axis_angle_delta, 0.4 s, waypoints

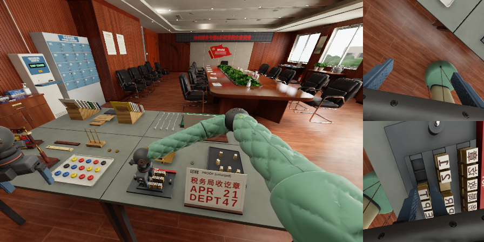R 661 33 55, 0 0 -100, 91 -41 0, 24. L 594 432 293, 0 0 -100, 0 -100 0, 110. Camera 151 -21 731, 84 -25 -48, -28 -96 1

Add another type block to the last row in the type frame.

right position: -0.2 -1.6 4.0; rotation: -0.03 0.01 -1.00 2.5
left position: 0.0 0.0 0.0; rotation: 0.96 -0.06 0.26 0.1
